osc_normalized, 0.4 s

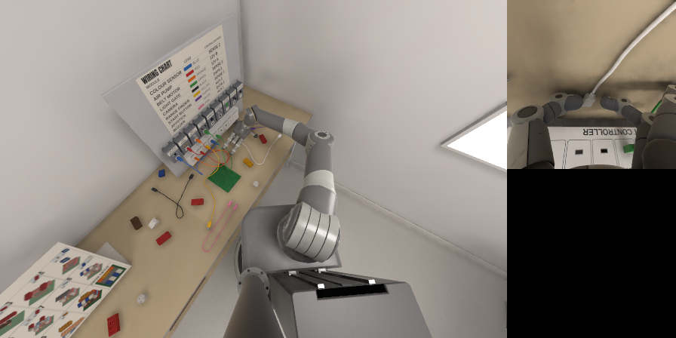R 735 219 8, 16 42 -90, -88 47 7, 27, tips 0 -26 158, 30 125 157, 0 24 160, -30 122 159. Base. Head -4 62. Camera 4 152 923, 47 -3 -88, -7 -100 0

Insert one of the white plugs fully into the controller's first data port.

[0.003, 0.002, -0.023, 0.000, 0.000, 0.000, 0.71, 0.000, 0.025, -0.001, 0.000, -0.004, -0.003, 0.000, -0.025, -0.005, 0.000, 0.000, 0.000, 0.000, 0.000, 0.000, 0.000, 0.000]
